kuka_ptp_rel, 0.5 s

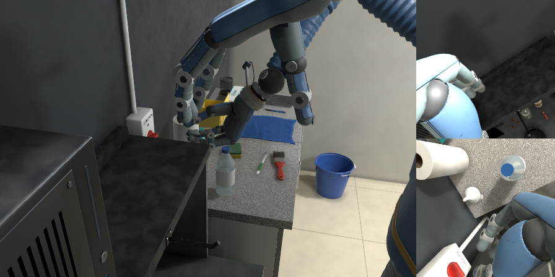R joints 126 20 31 107 48 29 89, 841 -158 347, 92 36 -18, -9 -25 -96, 29, tips 27 47 198, 42 102 199, 11 102 199, -19 65 107. L joints 158 58 60 105 104 82 -138, 580 381 703, 0 0 -100, -100 0 0, 154, tips 26 17 196, 37 -167 198, 7 -168 200, -22 -169 194. Torso joints 465. Camera 500 954 970, 22 -84 -49, -97 -25 0

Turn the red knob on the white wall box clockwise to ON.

R: PTP_REL {A1 -5.11, A2 1.58, A3 6.15, A4 -0.85, A5 -0.65, A6 6.27, A7 11.10}
R: GRIP(28.4)
